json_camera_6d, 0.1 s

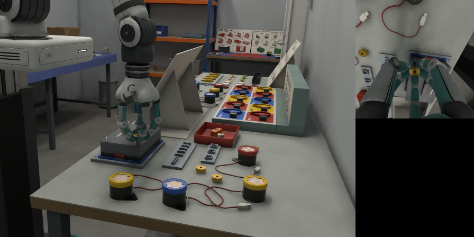R -102 42 885, -3 96 27, -50 -25 83, 19, tips 0 -18 145, 17 -6 146, 11 14 146, -10 15 146, -17 -6 146. Base. Camera 1168, 4 -96 -28
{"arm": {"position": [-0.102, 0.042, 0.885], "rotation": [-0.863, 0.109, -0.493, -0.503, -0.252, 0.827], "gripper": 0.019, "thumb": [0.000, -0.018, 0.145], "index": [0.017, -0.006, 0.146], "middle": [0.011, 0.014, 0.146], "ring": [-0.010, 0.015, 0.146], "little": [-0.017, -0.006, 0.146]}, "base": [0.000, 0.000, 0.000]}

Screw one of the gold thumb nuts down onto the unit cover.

{"arm": {"position": [-0.104, 0.042, 0.886], "rotation": [-0.863, 0.109, -0.493, -0.503, -0.252, 0.827], "gripper": 0.004, "thumb": [0.000, -0.010, 0.141], "index": [0.003, 0.000, 0.138], "middle": [0.002, 0.003, 0.139], "ring": [-0.003, 0.002, 0.138], "little": [-0.004, 0.000, 0.138]}, "base": [0.000, 0.000, 0.000]}
